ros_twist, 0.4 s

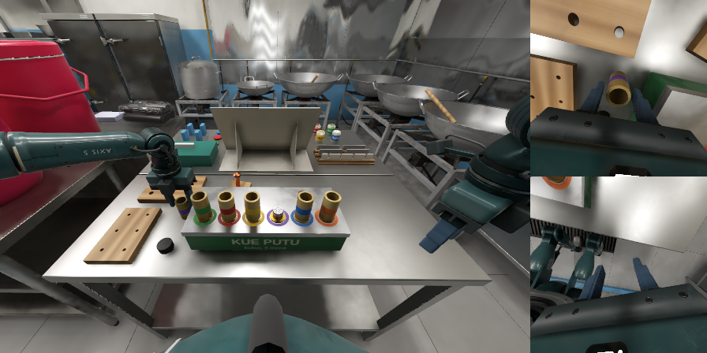R 296 -301 195, -1 0 -100, 44 -90 0, 50. L 498 266 62, 1 0 -100, 0 -100 0, 50. Base. Head 1 38. Camera 116 1 468, 79 1 -62, 1 -100 0

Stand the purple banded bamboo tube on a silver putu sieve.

right_twist: {linear: {x: 0.000, y: 0.000, z: 0.000}, angular: {x: 0.00, y: 0.00, z: 0.00}}
right_gripper: {position: 0.050}
left_twist: {linear: {x: 0.000, y: 0.000, z: -0.001}, angular: {x: 0.00, y: 0.00, z: 0.00}}
left_gripper: {position: 0.010}
cmd_vel: {linear: {x: 0.000, y: 0.000}, angular: {z: 0.000}}
head: {pan: 0.00, tilt: 0.00}
